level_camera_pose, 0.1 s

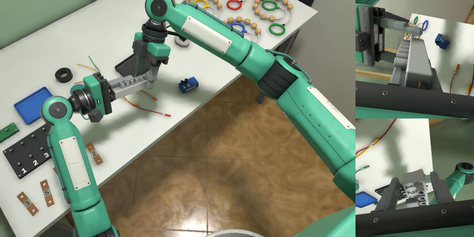R -106 600 484, -28 85 -46, 61 -21 -76, 52. L -146 599 468, 79 23 58, -6 96 -29, 25. Camera 781, -1 86 51, 100 1 0
R473650371472585454561479424052 L464650367579523558494596471025

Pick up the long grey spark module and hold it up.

R475650372472585454561479424052 L464650367579522558494596471001
